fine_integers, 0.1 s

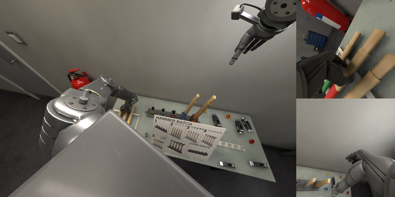R 569 7 627, 0 0 -100, 100 0 0, 81, tips 13 -10 103, 18 89 104, 3 90 105, -11 90 102, -24 88 86. L 297 452 30, -25 -27 -93, 44 -89 14, 16, tips 13 -19 105, 13 -59 106, 5 -37 62, -8 -34 55, -18 -33 50. Base. Head 39 55. Camera 110 47 834, 44 36 -82, 63 -78 0
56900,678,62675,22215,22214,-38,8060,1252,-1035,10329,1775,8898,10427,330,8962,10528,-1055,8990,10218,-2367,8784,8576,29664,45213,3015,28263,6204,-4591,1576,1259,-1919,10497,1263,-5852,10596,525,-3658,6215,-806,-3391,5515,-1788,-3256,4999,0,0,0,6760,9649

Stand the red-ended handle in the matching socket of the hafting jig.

56900,678,62671,22215,22214,-41,8060,1252,-1034,10329,1776,8898,10428,330,8961,10529,-1056,8989,10218,-2367,8783,8577,29657,45202,2993,28263,6201,-4586,39,1359,-3219,10097,1463,-4552,10196,525,-3658,5915,-806,-3391,5215,-1688,-3256,4799,5,-2,-1,6760,9649
